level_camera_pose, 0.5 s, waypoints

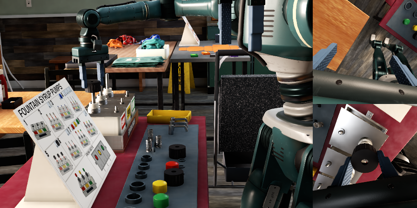R -217 287 1551, 0 100 0, -80 0 -61, 50. L 141 89 843, 0 100 0, -26 0 96, 110. Base. Camera 499, -1 23 97, 100 3 0
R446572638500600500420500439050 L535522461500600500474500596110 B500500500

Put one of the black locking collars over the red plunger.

R446585638500600500420500439040
